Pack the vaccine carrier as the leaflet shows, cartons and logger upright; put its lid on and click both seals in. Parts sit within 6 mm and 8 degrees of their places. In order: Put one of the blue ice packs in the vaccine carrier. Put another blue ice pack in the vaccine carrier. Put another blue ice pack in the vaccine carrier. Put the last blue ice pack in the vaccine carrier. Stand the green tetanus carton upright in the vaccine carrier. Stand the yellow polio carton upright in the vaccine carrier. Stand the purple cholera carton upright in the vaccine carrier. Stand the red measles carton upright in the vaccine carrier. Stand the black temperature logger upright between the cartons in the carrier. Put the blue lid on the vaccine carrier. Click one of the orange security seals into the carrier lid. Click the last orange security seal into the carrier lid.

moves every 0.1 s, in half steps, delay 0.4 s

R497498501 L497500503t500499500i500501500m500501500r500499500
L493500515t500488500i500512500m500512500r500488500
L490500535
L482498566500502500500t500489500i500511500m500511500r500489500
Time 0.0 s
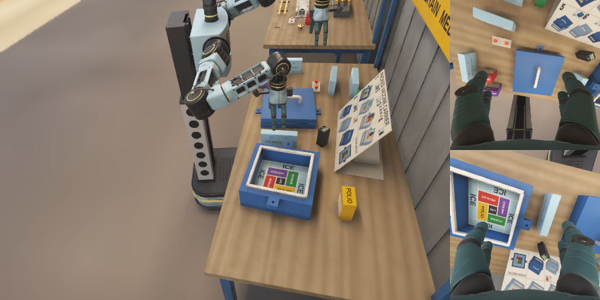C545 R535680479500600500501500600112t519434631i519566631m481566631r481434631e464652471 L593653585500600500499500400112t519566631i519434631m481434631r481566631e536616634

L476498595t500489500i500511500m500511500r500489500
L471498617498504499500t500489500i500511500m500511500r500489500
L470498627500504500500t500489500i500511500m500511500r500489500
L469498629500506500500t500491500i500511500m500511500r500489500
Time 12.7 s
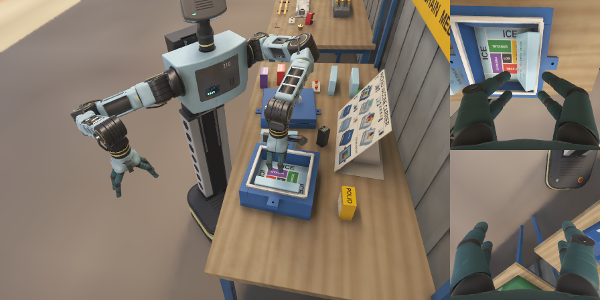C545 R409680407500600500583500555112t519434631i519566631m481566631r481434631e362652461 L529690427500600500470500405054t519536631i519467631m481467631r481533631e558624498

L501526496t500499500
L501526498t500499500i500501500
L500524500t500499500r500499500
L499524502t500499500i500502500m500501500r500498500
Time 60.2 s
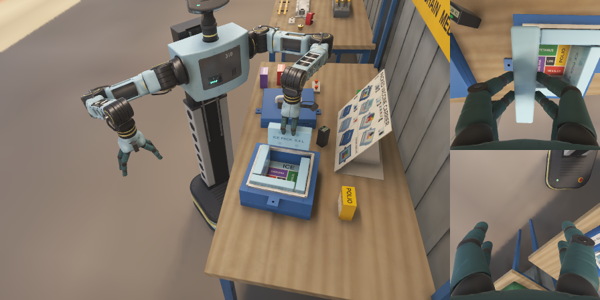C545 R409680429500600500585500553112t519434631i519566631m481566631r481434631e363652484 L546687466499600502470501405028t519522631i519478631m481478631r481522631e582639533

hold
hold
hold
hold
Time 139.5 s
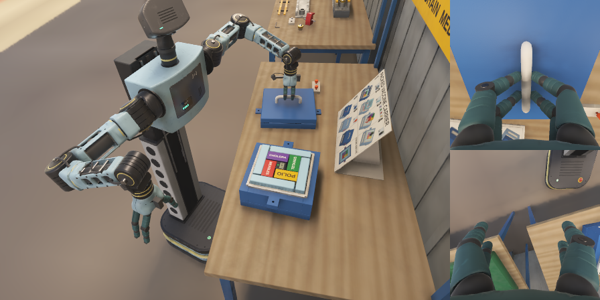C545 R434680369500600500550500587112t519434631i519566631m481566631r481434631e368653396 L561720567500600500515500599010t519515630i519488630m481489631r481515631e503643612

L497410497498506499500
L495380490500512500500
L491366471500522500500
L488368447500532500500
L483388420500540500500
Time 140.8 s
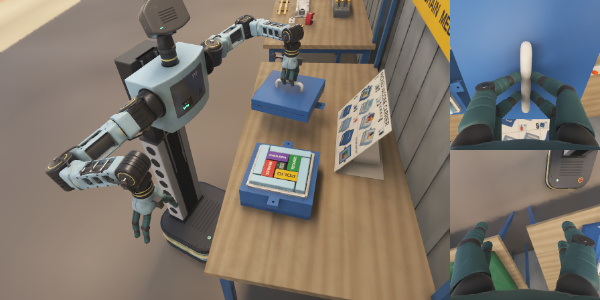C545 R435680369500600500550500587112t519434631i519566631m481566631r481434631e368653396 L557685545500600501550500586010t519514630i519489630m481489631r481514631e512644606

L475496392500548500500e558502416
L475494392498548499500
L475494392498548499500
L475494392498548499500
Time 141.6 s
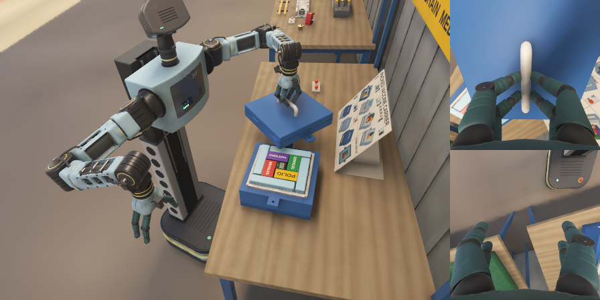C545 R434680369500600500550500587112t519434631i519566631m481566631r481434631e368653396 L549684506500600501590500544010t519514630i519488630m481489631r481514631e534645579

L473496381498548499500
L471494374498546499500
L470494371498546499500
L472494372498542499500
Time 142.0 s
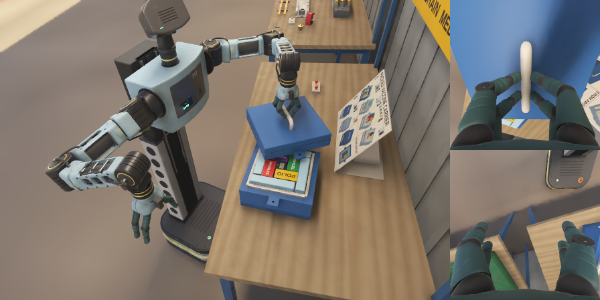C545 R434680369500600500550500587112t519434631i519566631m481566631r481434631e368653396 L545684487500600501598500517010t519514630i519488630m481489631r481514631e539646561

L473494379498538499500t500481491m500532479
L478494404498528499500
L483494431496518499500
L491494463496510499500
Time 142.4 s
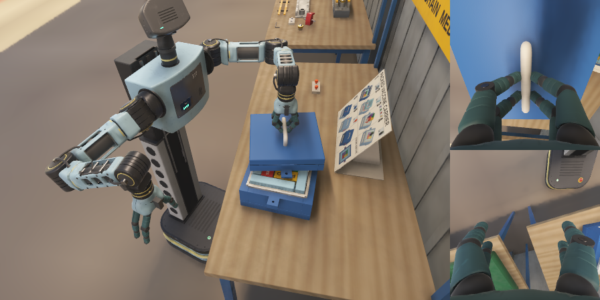C545 R434680369500600500550500587112t519434631i519566631m481566631r481434631e368653396 L539684462500600501599500486010t519514630i519489630m481489631r481514631e538644534

hold
hold
hold
hold
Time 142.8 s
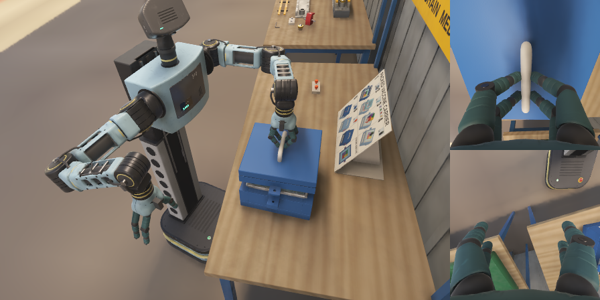C545 R434681369500600500550500587112t519434631i519566631m481566631r481434631e368653396 L536684446500600501596501470010t519514630i519489630m481489631r481514631e534643522

hold
hold
L499494504
hold
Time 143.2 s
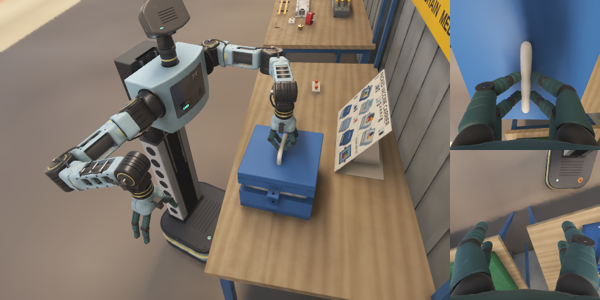C545 R434680369500600500550500587112t519434631i519566631m481566631r481434631e368653396 L536684444500600500595500468010t519514630i519489630m481489631r481514631e533643520

hold
hold
hold
L498494506
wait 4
L498504506
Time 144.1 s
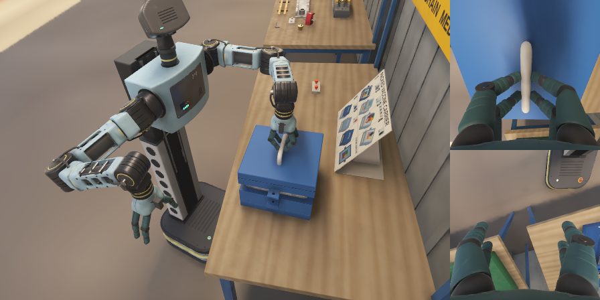C545 R434680369500600500550500587112t519434631i519566631m481566631r481434631e368653396 L536684444500600500595500469010t519514630i519489630m481489631r481514631e533643520

L498514506
L498522506
L499524504
L499522504
L499520504
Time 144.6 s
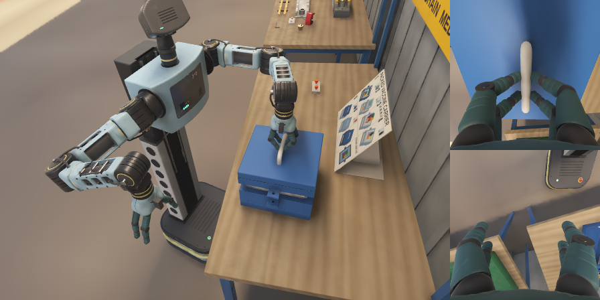C545 R434680369500600500550500587112t519434631i519566631m481566631r481434631e368653396 L536685444500600500595500469010t519514630i519489630m481489631r481514631e533643520

L499516504
L499512504500500500500
L499510504
L499510504
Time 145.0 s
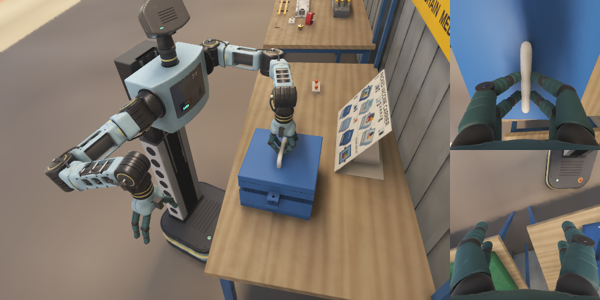C545 R434680369500600500550500587112t519434631i519566631m481566631r481434631e368653396 L536690444500600500595500469010t519514630i519489630m481489631r481514631e533645521

L499510504
L499508504
L499504504
Lt499481492m500532478r500466479
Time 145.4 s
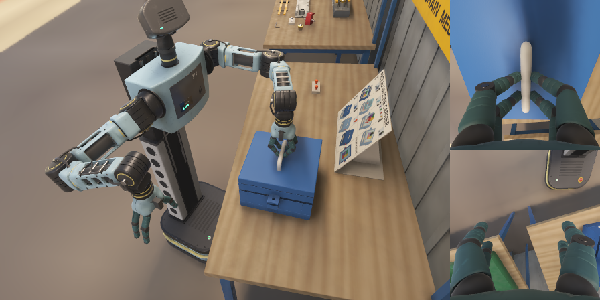C545 R434680369500600500550500587112t519434631i519566631m481566631r481434631e368653396 L536694444500600500595500469010t519514630i519489630m481489631r481514631e533647521

hold
hold
hold
L499502504t500490496i500517492m500518491r500481492
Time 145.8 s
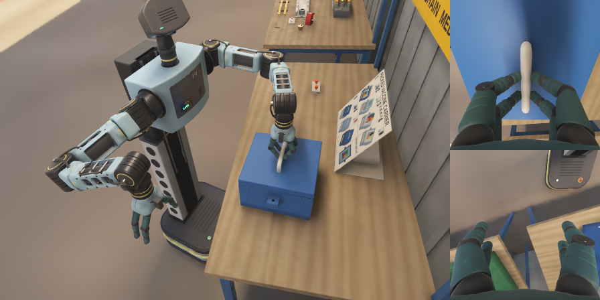C545 R434680369500600500550500587112t519434631i519566631m481566631r481434631e368653396 L536695444500600500595500469010t519514630i519489630m481489631r481514631e533648521

Lt501500500i500499500m500501500r500501500
L499500504t500502500i500498500m500498500r500502500
Lt500504500i500496500m500496500r500504500
L499498504t500510500i500488500m500486500r500510500
L499494504t500516500i500482500m500481499r500515499
L501480511t500511501i500486501m500486500r500511500
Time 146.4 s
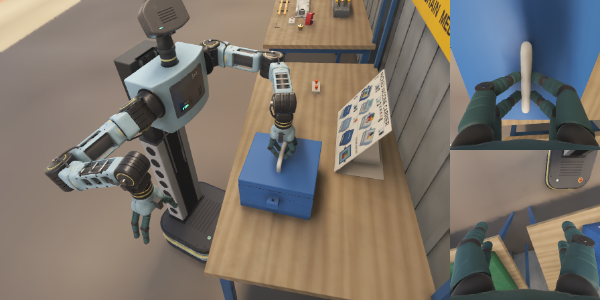C545 R434680369500600500550500587112t519434631i519566631m481566631r481434631e368653396 L536695445500600500595500469012t519516630i519487630m481488631r481516631e533648521

L507468523t500505501
L521464556500504500500m500498500
L536468588500508500500t500499500i500499500
L548476613500516500500
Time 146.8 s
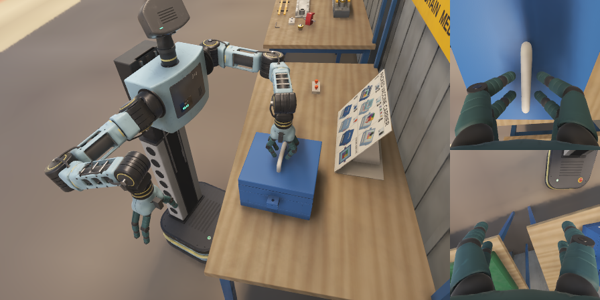C545 R434680369500600500550500587112t519434631i519566631m481566631r481434631e368653396 L536695445500600500595500469037t519528631i519475631m481474631r481527631e533648521

L552484625500522500500
L553490630502528501500
L553494630502532501500
L555498631502536501500
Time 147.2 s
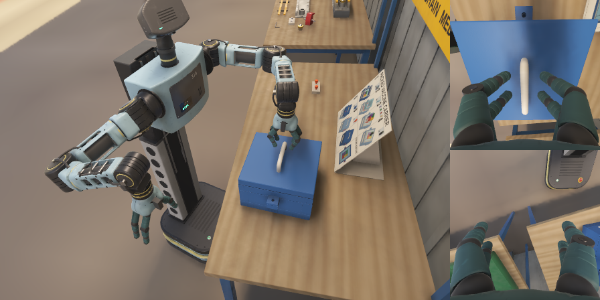C545 R434680369500600501550500587112t519434631i519566631m481566631r481434631e368653396 L540689454500600500594500466044t519530631i519470631m481470631r481530631e536646528

L555500631502538501500
L554500632502540501500
L554500632502540501500
L554498632500540500500
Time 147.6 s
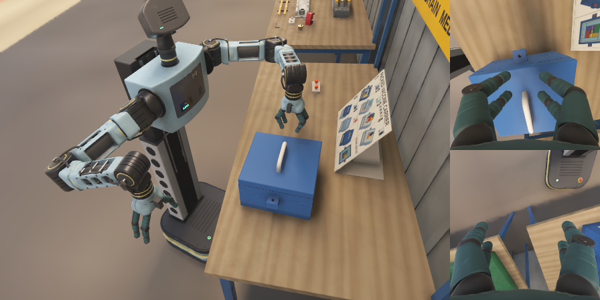C545 R434680369500600500550500587112t519434631i519566631m481566631r481434631e368653396 L549688476500600499587499451044t519530631i519470631m481470631r481530631e540646549

L553500630500542500500
L553500630502542501500
L553500630503542499500
L553498630503542499500
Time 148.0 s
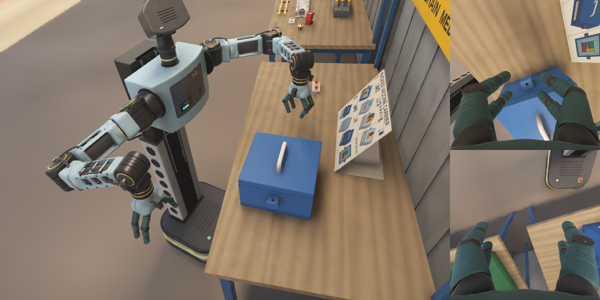C545 R434680369500600500550500587112t519434631i519566631m481566631r481434631e368653396 L560688501500600499571500429044t519530631i519470631m481470631r481530631e536647573

L553498630501542498500
L554498628500540500500
L554500628500540500500
L554500628503538499500
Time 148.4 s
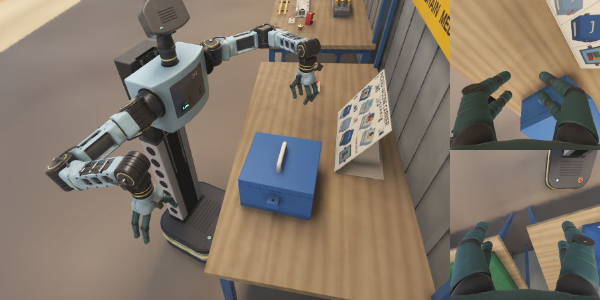C545 R434680369500600500550500587112t519434631i519566631m481566631r481434631e368653396 L570688523500600500551500414044t519530631i519470631m481470631r481530631e530646587

L552500627503534499500
L549498624503530499500
L546498615501526498500
L538498593501520498500
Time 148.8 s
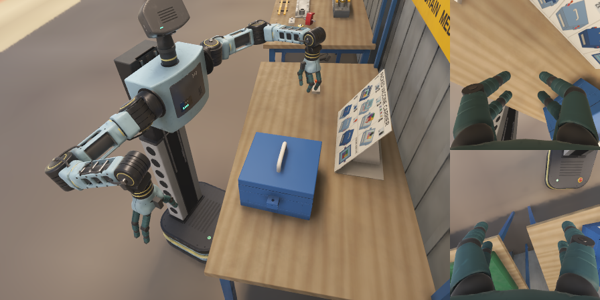C545 R434680369500600500550500587112t519434631i519566631m481566631r481434631e368653396 L579688543499600499532499405044t519530631i519470631m481470631r481530631e525646594

L528500567501514498500
L515500537
hold
L501498504
